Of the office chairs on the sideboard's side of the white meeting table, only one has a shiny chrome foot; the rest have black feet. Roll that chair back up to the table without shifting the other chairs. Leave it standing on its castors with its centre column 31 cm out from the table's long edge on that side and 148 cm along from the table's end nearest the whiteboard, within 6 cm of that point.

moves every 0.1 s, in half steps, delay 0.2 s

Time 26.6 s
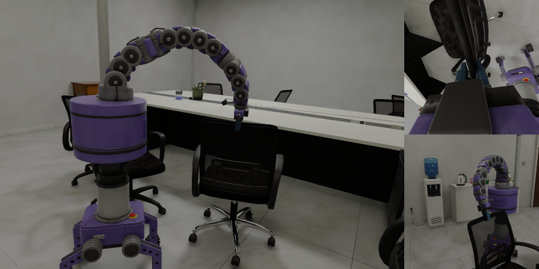C514 R557581602505593535477535409021e513477571

R510496578497504494500
R500496580497508494500
R489496578497512496500
R482496579497512496500
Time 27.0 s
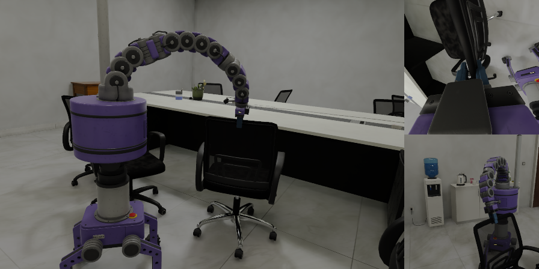C514 R560581617508594535473535410021e514479581

R481496576496512498500
R482496570498508499500
R485496560498504499500
R488496543498500499500
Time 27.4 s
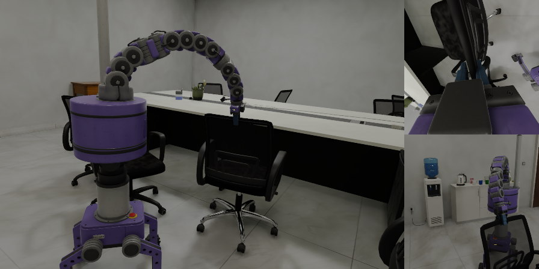C514 R557581634514594532460535416021e509478597

R490496531500498500500
R491496516
hold
hold
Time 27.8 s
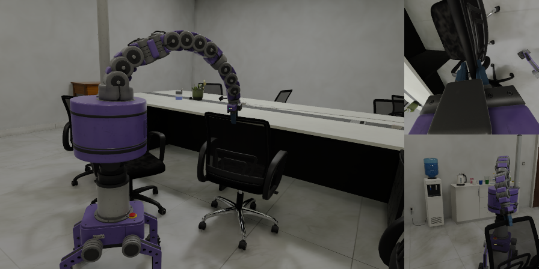C514 R556581641516594531455535418021e507478603

R496494500500492500540
R496494500500492500540
R494492499500492500540
R497490496500496500540
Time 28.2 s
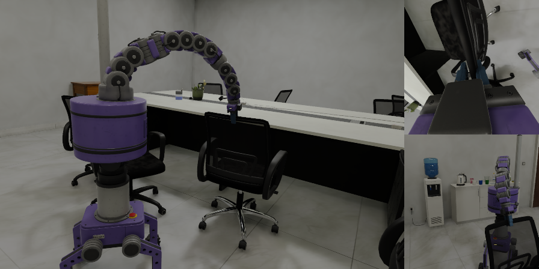C514 R556580642516594531457535417031e507478603

R498480495500498500540
R497466494500498500540
R496452491500498500536
R495440488
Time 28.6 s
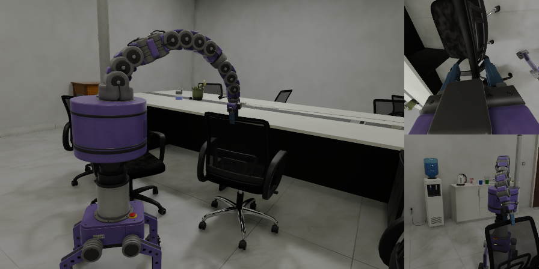C514 R555577641515594532458535416067e507475602

R488430484
R478422481
R461426476
R444438469
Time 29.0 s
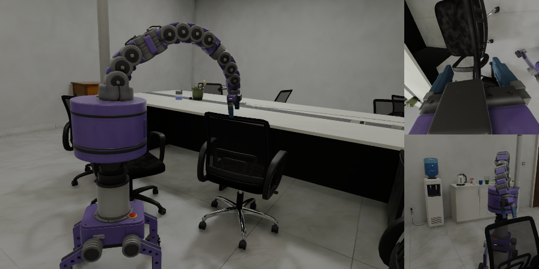C514 R553562638516594532459535416094e502462599

R432452465
R428462465
R432472470
R444474474
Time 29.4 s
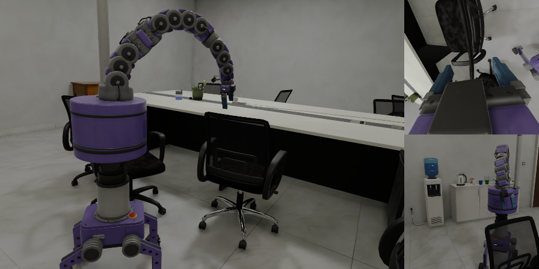C514 R542552633516593532459536416094e494451594

R457482479
R468486483
R482492490
R493496496
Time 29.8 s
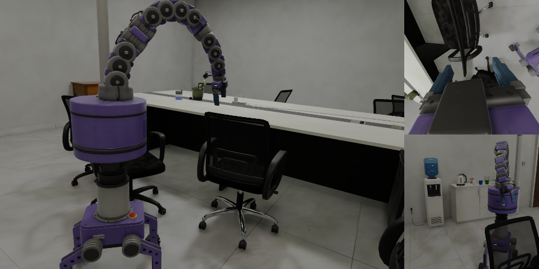C514 R530548628516593532459536416094e486443589

hold
hold
hold
hold
R500496496
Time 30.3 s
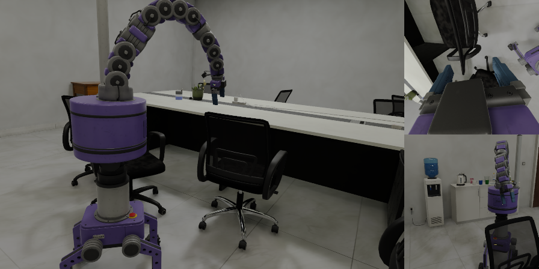C514 R529547627515594532459535416094e485442588

R501498494
hold
hold
hold
hold
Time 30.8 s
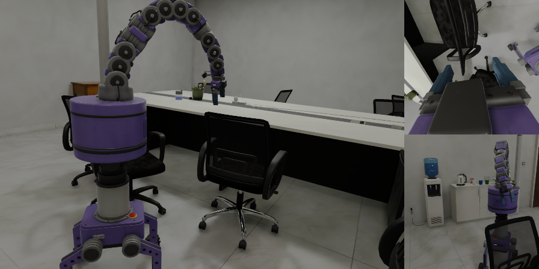C514 R529547627515594532459535416094e485442588

hold
hold
hold
hold
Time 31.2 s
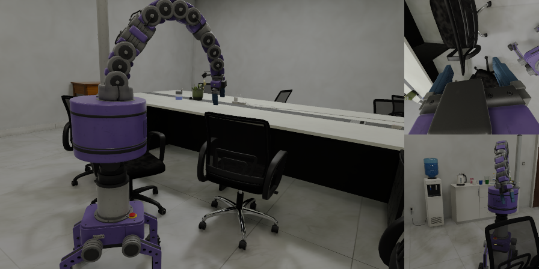C514 R529547627515594532459535416094e485442588

hold
hold
hold
hold
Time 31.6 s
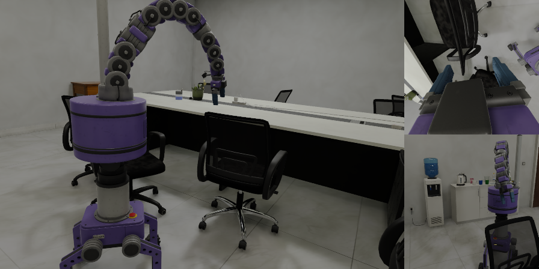C514 R529547627515594532459535416094e485442588

done
